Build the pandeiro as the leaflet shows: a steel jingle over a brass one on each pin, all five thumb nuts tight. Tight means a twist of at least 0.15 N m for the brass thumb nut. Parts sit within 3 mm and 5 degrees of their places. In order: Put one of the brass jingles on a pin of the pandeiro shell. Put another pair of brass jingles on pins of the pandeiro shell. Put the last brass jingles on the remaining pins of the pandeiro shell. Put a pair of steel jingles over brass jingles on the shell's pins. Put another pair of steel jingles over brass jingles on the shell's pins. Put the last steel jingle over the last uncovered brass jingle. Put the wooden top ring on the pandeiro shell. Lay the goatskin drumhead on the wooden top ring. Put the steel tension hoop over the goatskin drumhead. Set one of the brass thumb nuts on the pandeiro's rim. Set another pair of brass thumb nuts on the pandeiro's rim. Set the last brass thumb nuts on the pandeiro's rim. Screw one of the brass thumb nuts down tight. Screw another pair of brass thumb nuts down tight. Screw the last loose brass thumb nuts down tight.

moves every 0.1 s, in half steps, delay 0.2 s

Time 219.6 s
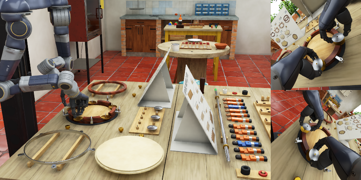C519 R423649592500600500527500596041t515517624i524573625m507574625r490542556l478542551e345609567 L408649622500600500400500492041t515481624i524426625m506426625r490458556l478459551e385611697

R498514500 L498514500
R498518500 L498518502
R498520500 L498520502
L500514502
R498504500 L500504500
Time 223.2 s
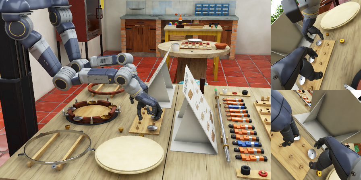C519 R513645565499600501600501508057t515510624i524583626m507583625r490540566l479539559e414599584 L502640599500600500441500581058t515490625i524417626m506417625r490459566l478461559e421603655

L568530483500512498500
L546536487
L529532491
L511520496
hold
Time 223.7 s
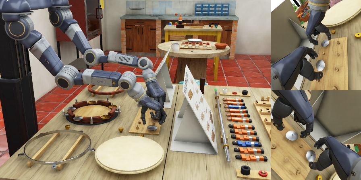C519 R515648565500600500600500508057t515510624i524583626m507583625r490540566l479539559e415599583 L520647594500600500451500587058t515490625i524417626m506417625r490459566l478461559e439588650

hold
hold
hold
hold
hold
R498512498500500498500 L498512502498500500500
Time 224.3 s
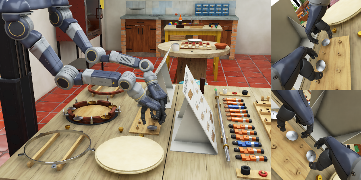C519 R515648565500600500600500508057t515510624i524583626m507583625r490540566l479539559e415599583 L520648594500600500451500587058t515490625i524417626m506417625r490459566l478461559e440588650

R496526499499500496500 L496524503496500499500
R496530501 L496528503
R496526501 L496524501
R498514500 L498512500
hold
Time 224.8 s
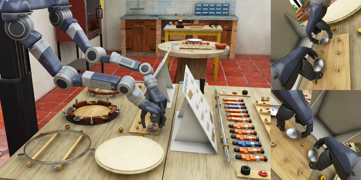C519 R515654564502600500600498508057t515510624i524583626m507583625r490540566l479539559e414600582 L520654594501600498451502587058t515490625i524417626m506417625r490459566l478461559e440587650

hold
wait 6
Rt500509500i500492500m500492500 Lt500492500i500508500m500509500
Rt500503500i500499500m500499500 Lt500498500i499501500m500501500
Rt500507499i500497499m500497499r500500499l500500499 Lt500493499i499503499m500503499r500500499l501500499
Rt500504500i500494500m500495500r500500501l500499500 Lt500496500i500506500m500505500r500501500l501500500
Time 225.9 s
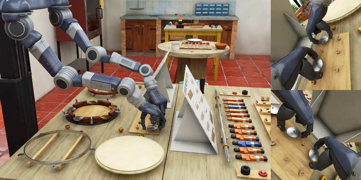C519 R515654564502600500600498508050t515514624i524579626m507579625r490540566l479539559e414600582 L520655594501600498451502587051t515486625i524420626m506421626r490459566l478461559e441587650

Ri500495500m500495500 Li500505500m500505500
Rt500499500i500495500m500496500r500500501l500500501 Lt500501500i500505500m500505500r500500501
Rt500501500i500499500m499500500 Lt500499500i500501500m500501500
Rt500506499i499497499m500498499r500500499l500501499 L496496503t500494499i500502499m500502499r500500499l500500499
R496498501t501511498i499496499m500496499r500500497l501500497 L496484503t501488498i500503499m500503499r500500497l500500497
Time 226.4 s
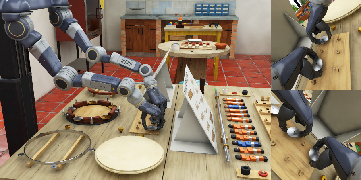C519 R515654564502600500600498508044t515516624i524575625m507575625r490540566l479539560e414600582 L520654594501600498451502587044t515484625i524425625m506425625r490460566l479461559e441587650

Rl501500497 L494472503i500504499
Rt501510499i500495499m500495499r500500497 L491466504i499505500m500505499r500500497
R498496502r500500497l501500497 L483464509500504500500r500500497l501499498
R498486502r500500497 L472456515500508500500l501499498
R496474503r500500497 L458450524500512500500t500491499r500500497l501499498
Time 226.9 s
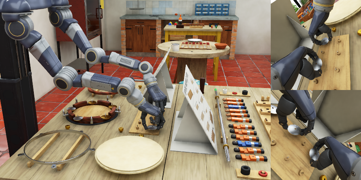C519 R515654564502600500600498508041t515518624i524574625m507575625r490540563l479539557e413600582 L519649594501600498451502587041t515481624i524425625m506425625r490460563l479461556e437591651

R493470503500502500500r500500497l500500498 L436460538500518500500r500500497l500500498
R489470506500504500500 L416474550502520502500
R479462510500510500500i499495500r500501497l500501498 L407486556502520502500r500499497l500500498
R470456516500518500500e478510524 L405496556500520502500
R454460525500524502500e463516529 L405500556500520502500
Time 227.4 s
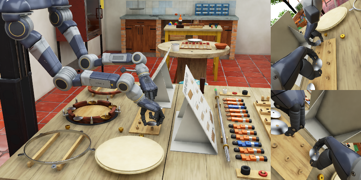C519 R513648565502600500600498506041t515518624i524574625m507574625r490540559l479539553e411601584 L503639604501600499464502593041t515482624i523426626m506426625r490460559l479460553e424603658

R437466534500526502500r500501499l500501499e446524526 L405500556500520502500i500505499r500499499l500499499
R424478541500530502500 L405500556500520502500
R415490544500532502500 L405502556502520502500
R411498545500532502500r499501499l500501499 L407502556502520502500r499499499
R411500545500532502500 L407500556500520502500
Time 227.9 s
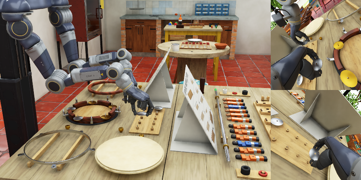C519 R495639575502600500598498478041t515518624i524574626m507575625r490541557l479541551e394608590 L475639620501600499483501599041t515482624i524426625m506426625r490459557l478459551e405612669

R411500547500532502500 L407500556500520502500
R413502547500532502500 L406502554502520502500
R415504546500532502500 L404504555502520502500
R419508544501532504500 L407506556500518502500
R428520538501522504500 L416518550500514502500
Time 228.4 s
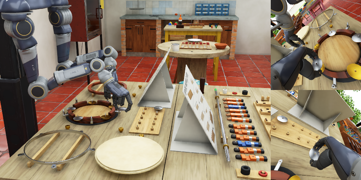C519 R472639588502600500587498450041t515518624i524574626m507574625r490542556l478542551e375613583 L450639635501600500502500600041t515482624i524426625m506426625r490458556l478458551e385614679

R439532532 L428530542500510502500
R454536525 L447534530
R468530516 L465532519
R483518507 L481520510
hold
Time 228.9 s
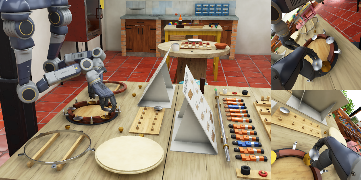C519 R458645595500600500582500442041t515518624i524574626m507574625r490542556l478542551e368614575 L434645645500600499509500600041t515482624i524426625m506426625r490458556l478458551e367610685

hold
hold
L498500500
hold
hold
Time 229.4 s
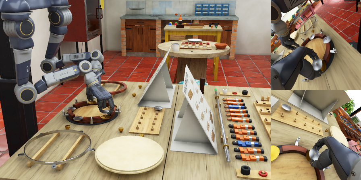C519 R457647596500600500582500442041t515518624i524574626m507574625r490542556l478542551e367614574 L433647646500600500509500600041t515482624i524426625m506426625r490458556l478458551e366610685

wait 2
R498504500 L498504500t502490499r500499500
R496510501 L498510500
R496512501 L498512500
R498510500 L496510501
R498512500 L496512501
R498514498 L498514500
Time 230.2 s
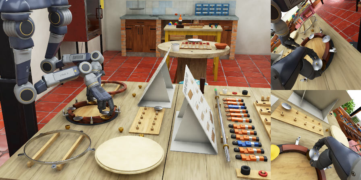C519 R457649596500600500582500442041t515518624i524574626m507574625r490542556l478542551e367614574 L433649646500600500509500600041t516482624i524426625m506426625r490457556l478458551e365610685

R498518498 L498518500
R498520500 L498522498
R496514501 L498514498
L498504500
hold
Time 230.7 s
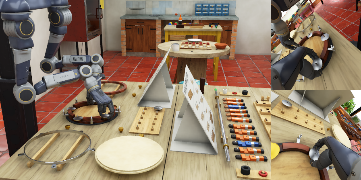C519 R457654596500600500582500442041t515518624i524574626m507574625r490542556l478542551e367614573 L433654646500600500509500600041t516482624i524426625m506426625r490457556l478458551e365609686

hold
R498500500500500500500 L498500500t500490498
hold
R498500500
hold
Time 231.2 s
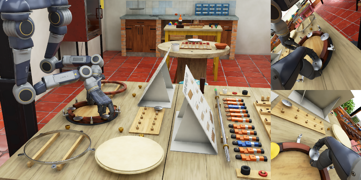C519 R457654596500600500582500442041t515519624i524574626m507574625r490542556l478542551e366614573 L433654646500600500509500600040t516481624i524426625m506426625r490457556l478458551e365609686

Rt501506499i500497499m499498499r500501500 Lt500495500i499503500m500502500
R498502500t500501500i500499500m500499500r500501500 Lt500499500i500501500m500501500
Rt500499500i500501500m500501500r500499500 L498502500t500501500i500499500m500499500
R498502500t500497500i500503500m501502500r500499500 Lt500502500i500497500m500497500
Rt500496500i500504500m500504500 Lt500503500i500496500m500496500
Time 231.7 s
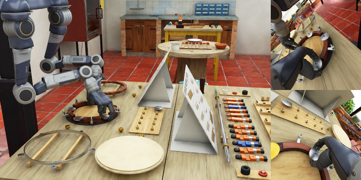C519 R457654596500600500582500442043t515517624i524575626m506575625r490542556l478542551e366614573 L433654646500600499509500600042t515482624i524426625m506426625r490457556l478458551e365609686

Rt500494500i500507500m500507500r500500501l500499501 Lt500507500i500493500m500493500r500501501l500501501
R498490500r500499502 L496492501i500494500m500494500r500502504l500501504
R498470500r500499506l500499504 L496472501r500501503l500501503
R504452499r500499504l501497505 L504452501500496500500r500501507l501501506
R519442494500496500500r500500503l501498506 L520444507500484500500l501501504
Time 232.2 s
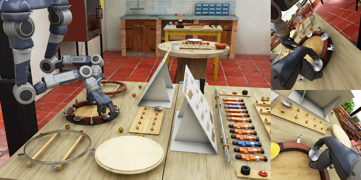C519 R457651596500600500582500442056t515511624i524582626m506583625r490540559l478541552e367614573 L432652646500600500509500600056t515489624i524418625m506418625r490459559l478460554e365609686

R540446486500490500500r500500502 L538446517500468500500l501501504
R567460479500484500500r500500502l500501503 L560454527500454500500r500500502
R587472474500480500500r500500502l500500502 L576462535500444500500r500500502
R596484472500480500500r500500502 L585470539500436500500l500500501
R598490471500480498500r500500502 L589476540502434500500
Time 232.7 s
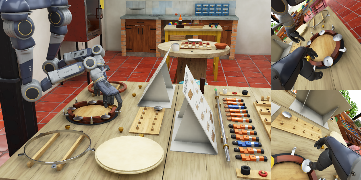C519 R471639592499600500587501452057t515511624i524583626m506583625r490540563l478539559e376613584 L445639652500600500476500597057t515489624i524418625m506418625r490459565l479461559e371612681

R596492472500480498500r500500502 L589478540502436500500
R596494470500480498500 L589476538500436500500
R596494470500480498500 L589478538500436500500
R596494472502480498500e586460512 L587478539502438498500
R598494471500480498500e588452504 L578480536502442498500
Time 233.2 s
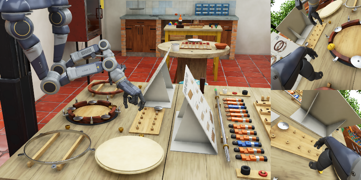C519 R498637584499600500595501469057t515511624i524583626m506583625r490540566l478539559e398606593 L470632663499600499425500566057t515489624i524418625m506418625r490459566l479461560e384614677

R594494472500480498500 L567482530502450498500
R587494474500482498500 L551486521502462500500
R575494478502484498500 L535490512502476500500
R558494483500488498500 L515494505502488500500
R537496489500492498500
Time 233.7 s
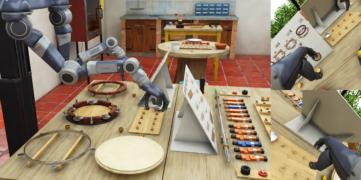C519 R523636577499600500599501486057t515511624i524583626m506583625r490540566l478539559e420592590 L487628670499600500405499530057t515489624i524418625m506418625r490459566l479461560e396614675

R513498495
hold
hold
hold
hold
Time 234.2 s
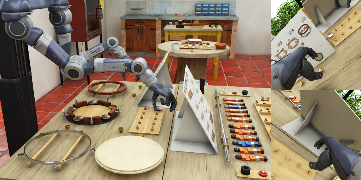C519 R528636575500600500599500489057t515511624i524583626m506583625r490540566l478539559e425588587 L488628671499600500404499528057t515489624i524418625m506418625r490459566l479461560e396614675

hold
R498500500 L498500498
R498500500 L498500498
R498500498
hold
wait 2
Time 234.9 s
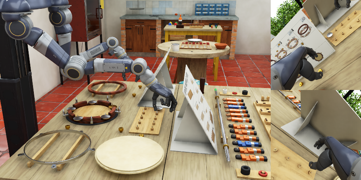C519 R528636575500600500599500489057t515511624i524583626m506583625r490540566l478539559e425588587 L488628670499600500404499528057t515489624i524418625m506418625r490459566l479461560e396614675

B499505500
B496517500
B492531501
B489542501
B487550501
B486555502
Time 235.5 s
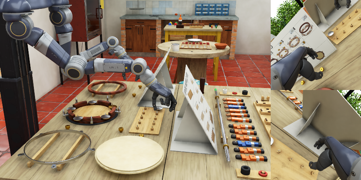C519 R528637583500600501599500489057t515511624i524583626m506583625r490540566l478539559e424589600 L487628678499600501404499528057t515489624i524418625m506418625r490459566l479461560e395614687

B485555502
B486551501
B489544501
B492534501
B494522500
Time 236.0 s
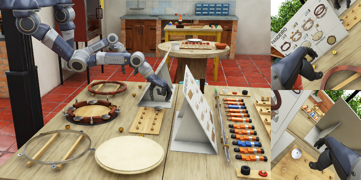C519 R526636618500600500600500490057t515511624i524583626m506583625r490540566l478539559e422588629 L484628713499600500404499528057t515489624i524418625m506418625r490459566l479461560e393614716

hold
hold
hold
hold
hold
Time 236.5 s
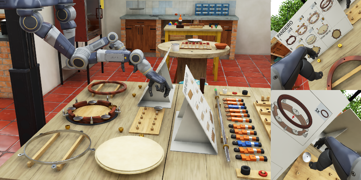C519 R525636623500600500599500490057t515511624i524583626m506583625r490540566l478539559e422588634 L484628718499600500404499528057t515489624i524418625m506418625r490459566l479461560e392614722

hold
hold
hold
hold
R498514498
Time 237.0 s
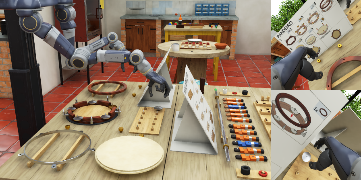C519 R525636623500600500600500490057t515511624i524583626m506583625r490540566l478539559e422589634 L484628718499600500404499528057t515489624i524418625m506418625r490459566l479461560e392614722

R498528500
R498538500
R500542500
R498538500
R498526500
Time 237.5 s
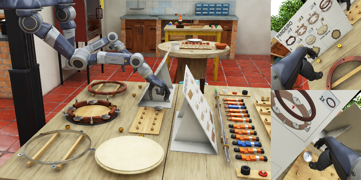C519 R525643623500600500600500490057t515511624i524583626m506583625r490540566l478539559e422589633 L484628718499600500404499528057t515489624i524418625m506418625r490459566l479461560e392614722

R498514500
hold
hold
hold
hold
hold
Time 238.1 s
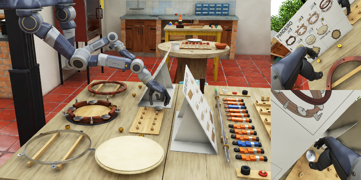C519 R526648623500600500600500490057t515511624i524583626m506583625r490540566l478539559e422589632 L484628718499600500404499528057t515489624i524418625m506418625r490459566l479461560e392614722

hold
hold
hold
R496496499
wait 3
R498512500500498498500
R498526500499498496500
R496530499499500496500
R496524499
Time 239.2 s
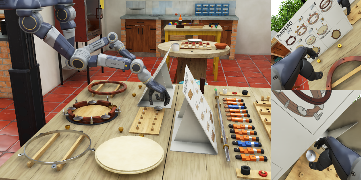C519 R526650623501600500600499491057t515511624i524583626m506583625r490540566l478539559e422589632 L484628718499600500404499528057t515489624i524418625m506418625r490459566l479461560e392614722

hold
R498502498
hold
hold
Rt500504500i500496500m500496500
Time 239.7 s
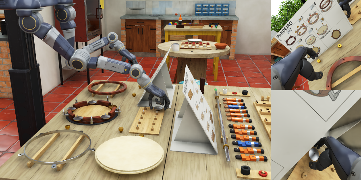C519 R526654623502600500600498491057t515511624i524583626m506583625r490540566l478539559e422589631 L484628718499600500404499528057t515489624i524418625m506418625r490459566l479461560e392614722

Rt500511500i500489500m500489500
Rt500505500i499498500m500498500
Ri499498500m500498500
Ri500498500m500500501
Rt500504500i500494500m500496500r500500499
Rt501509499i500493499m500494499r500500497l501501498
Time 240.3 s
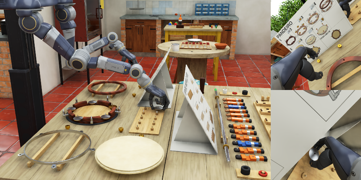C519 R526654623502600500600498491046t515516624i523577626m506577625r490540566l478539559e422589631 L484628718499600500404499528057t515489624i524418625m506418625r490459566l479461560e392614722

R498496500t501510499
R498486500t501511498i499493499m500495499r500500497l501501497
R496474499r500500497
R490468500502498500500l500500498
R482466501502496500500r500500497l500500498
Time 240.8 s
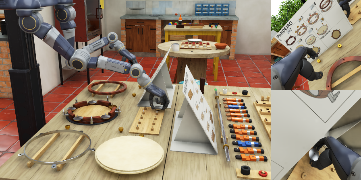C519 R526652623502600500600498491041t515518624i524574626m507574625r490540562l479540557e421590632 L484628718499600500404499528057t515489624i524418625m506418625r490459566l479461560e392614722

R470458503500492500500l500500498
R456452504500490500500
R434458506500486502500r500501497l500501498
R412472508500482502500
R398486508500482502500
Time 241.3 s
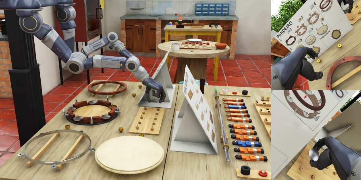C519 R518642624503600500600497497041t515518624i524574626m507574625r490540559l479540554e412597635 L484628718499600500404499528057t515489624i524418625m506418625r490459566l479461560e392614722

R394496509500482502500r500501499l500501498
R394500509500482502500
R394500509501482504500
R394502511501482504500t500510499r499501499
R396508511500482502500
